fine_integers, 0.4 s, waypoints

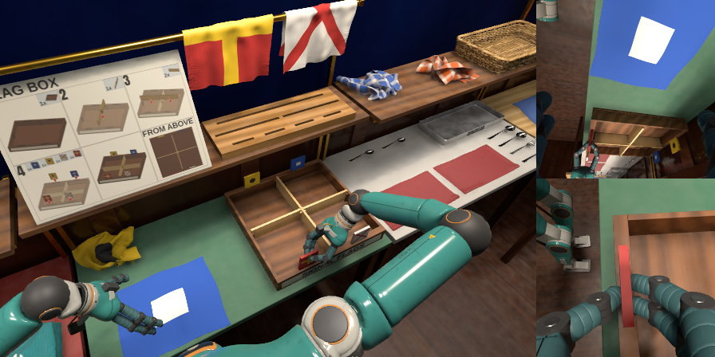R 337 -411 886, 6 56 -83, 100 -4 5, 2, tips 0 -9 145, 12 9 146, -12 9 146. L 360 76 1024, 15 -49 -86, 98 21 5, 126, tips 0 75 145, 12 -74 147, -12 -74 147. Base. Camera -85 -11 1795, 61 -35 -71, -48 -88 2
33737,-41134,88580,-19226,-18816,-6353,162,0,-934,14460,1152,945,14600,-1152,931,14625,36007,7579,102365,16895,20632,-4099,12610,0,7513,14545,1152,-7403,14656,-1151,-7403,14656,0,0,0

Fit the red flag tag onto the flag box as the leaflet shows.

33805,-41198,87762,-19232,-18811,-6344,0,0,1612,12894,1152,-1133,13605,-1152,-1205,13533,36030,7663,102391,16896,20632,-4100,12610,0,7515,14544,1151,-7410,14652,-1151,-7410,14652,-21,53,0
